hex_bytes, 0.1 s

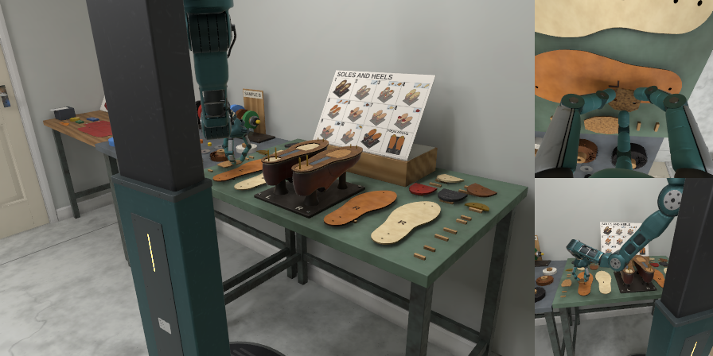R -151 489 1520, 0 100 0, -95 0 -30, 35, tips 0 -23 152, 23 13 152, -24 14 153. Base. Camera 553, -2 35 94, 100 6 0

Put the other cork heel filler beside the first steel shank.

800800800800800800DC88008008008008008008008008006988047B3
